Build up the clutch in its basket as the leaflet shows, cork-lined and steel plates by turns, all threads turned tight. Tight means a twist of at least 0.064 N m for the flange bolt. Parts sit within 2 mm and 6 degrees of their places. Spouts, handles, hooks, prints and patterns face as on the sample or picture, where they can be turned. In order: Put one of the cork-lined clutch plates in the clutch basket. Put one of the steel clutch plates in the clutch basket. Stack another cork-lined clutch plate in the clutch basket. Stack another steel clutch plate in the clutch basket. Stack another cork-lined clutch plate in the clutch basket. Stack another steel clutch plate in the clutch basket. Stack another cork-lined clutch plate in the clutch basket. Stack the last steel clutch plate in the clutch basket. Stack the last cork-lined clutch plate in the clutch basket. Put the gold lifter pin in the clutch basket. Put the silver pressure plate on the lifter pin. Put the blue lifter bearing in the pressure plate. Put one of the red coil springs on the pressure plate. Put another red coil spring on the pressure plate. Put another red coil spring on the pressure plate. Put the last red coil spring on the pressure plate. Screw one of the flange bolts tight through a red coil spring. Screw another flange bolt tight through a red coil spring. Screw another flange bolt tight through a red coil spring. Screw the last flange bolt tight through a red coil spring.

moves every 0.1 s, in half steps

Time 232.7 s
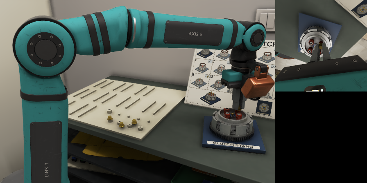C521 R576588427500600500599500511011

R496498500500594500500
R496498500500572500500
R498498500500556500500
R498498499500546500500
R497498499500538500500
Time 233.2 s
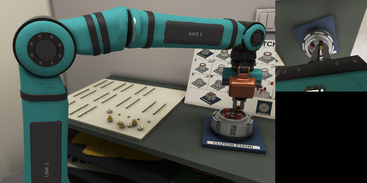C521 R576588427500600500592500462011

R497498499502528499500
R497498499502522499500
R497498499500516500500
R497498499500496500500
hold
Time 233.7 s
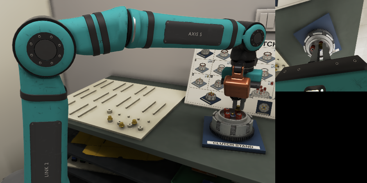C521 R576588427500600500586500450011

hold
hold
hold
R497498499500500500510
R497498499500500500509
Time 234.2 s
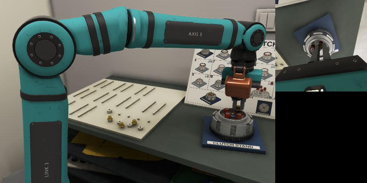C521 R576588427500600500588500453021

hold
hold
R497490499
R497478499
R491464500500498500500
R474454502500492500500
